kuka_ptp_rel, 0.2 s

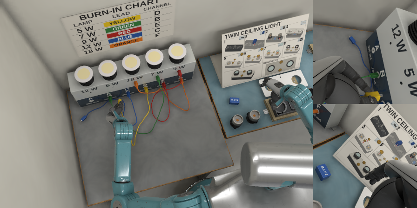R joints 24 33 -8 132 29 -105 27, 443 -270 154, -8 0 -100, 100 0 -8, 96, tips 15 -12 123, 21 106 124, 4 106 125. L joints 22 44 -8 105 31 -69 140, 589 382 140, 79 -46 -40, -8 -72 69, 2, tips 17 -34 124, 16 -57 126, 7 -45 63. Torso joints 281. Base. Camera 63 342 1445, 35 -9 -93, -27 -96 -1

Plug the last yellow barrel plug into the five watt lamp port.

L: PTP_REL {A1 6.62, A2 -2.62, A3 -1.80, A4 -6.79, A5 -0.50, A6 -2.00, A7 -0.24}
L: GRIP(0.0)
